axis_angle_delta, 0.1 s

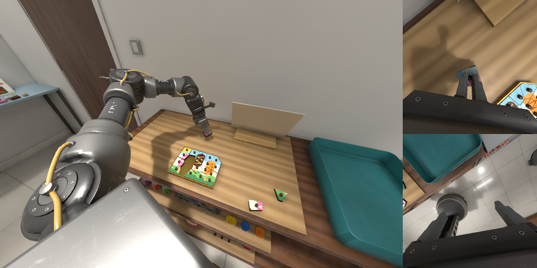R 421 -426 321, 0 0 -100, 0 -100 0, 110. L 609 438 82, 29 -19 -94, -57 -82 0, 10. Base. Head 41 39. Camera 115 56 567, 59 50 -64, 65 -76 0

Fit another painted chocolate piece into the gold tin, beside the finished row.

right position: 0.0 0.0 0.0
left position: -3.9 -0.9 0.0; rotation: 0.00 0.00 -1.00 11.0; gripper: 0.8
base: 0.0 0.0 0.0
